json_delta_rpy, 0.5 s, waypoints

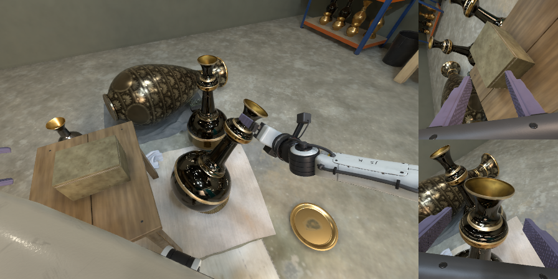R 636 24 518, 76 45 -47, 20 -85 -49, 128. L 194 535 633, 73 -35 -58, -67 -24 -70, 60. Head 20 50. Camera 142 27 992, 60 22 -76, 34 -94 0

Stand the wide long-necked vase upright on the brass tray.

{"right": {"position": {"x": 93.0, "y": 57.0, "z": -54.8}, "rotation": {"roll": -0.5, "pitch": -0.1, "yaw": 0.2}}, "left": {"position": {"x": -0.2, "y": 0.2, "z": -0.7}}}
